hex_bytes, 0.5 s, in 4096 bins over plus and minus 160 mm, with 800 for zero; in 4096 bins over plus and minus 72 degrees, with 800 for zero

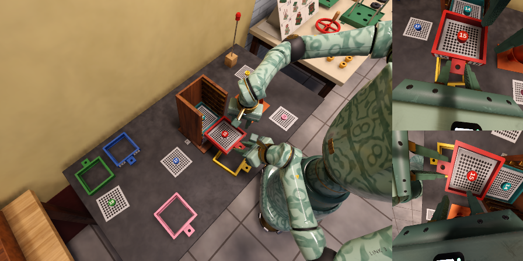R 160 687 395, 1 100 0, -96 1 28, 42. L 169 748 322, -47 74 48, 72 1 69, 31. Base. Camera 895, -1 88 47, 100 1 0

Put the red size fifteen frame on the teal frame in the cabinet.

2826568A78038048509148BB8168C1800800800DBA800800800
